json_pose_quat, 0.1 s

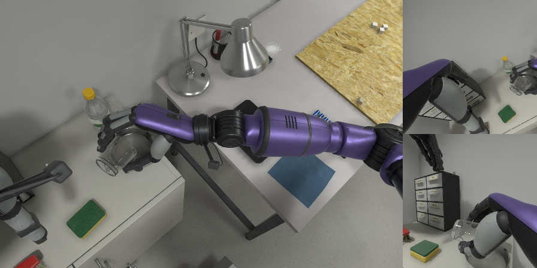R 791 -112 911, 20 78 -59, 83 18 52, 66, tips 26 33 217, 36 126 219, 7 125 219, -22 121 213, -48 124 191. L 736 96 1194, 0 0 -100, -100 0 0, 168, tips 26 19 216, 37 -182 218, 7 -183 219, -22 -184 212, -49 -181 180. Camera 424 -39 1750, 28 -33 -90, -66 -75 7
{"right": {"position": [0.791, -0.112, 0.911], "rotation": [0.138, -0.473, -0.757, -0.429], "gripper": 0.066, "thumb": [0.026, 0.033, 0.217], "index": [0.036, 0.126, 0.219], "middle": [0.007, 0.125, 0.219], "ring": [-0.022, 0.121, 0.213], "little": [-0.048, 0.124, 0.191]}, "left": {"position": [0.736, 0.096, 1.194], "rotation": [0.000, -0.707, 0.707, 0.000], "gripper": 0.168, "thumb": [0.026, 0.019, 0.216], "index": [0.037, -0.182, 0.218], "middle": [0.007, -0.183, 0.219], "ring": [-0.022, -0.184, 0.212], "little": [-0.049, -0.181, 0.180]}}

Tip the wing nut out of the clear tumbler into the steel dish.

{"right": {"position": [0.792, -0.116, 0.909], "rotation": [0.178, -0.482, -0.720, -0.467], "gripper": 0.051, "thumb": [0.027, 0.066, 0.210], "index": [0.036, 0.107, 0.215], "middle": [0.008, 0.115, 0.217], "ring": [-0.021, 0.117, 0.212]}, "left": {"position": [0.736, 0.097, 1.195], "rotation": [0.001, -0.707, 0.707, 0.000], "thumb": [0.026, 0.018, 0.216]}}
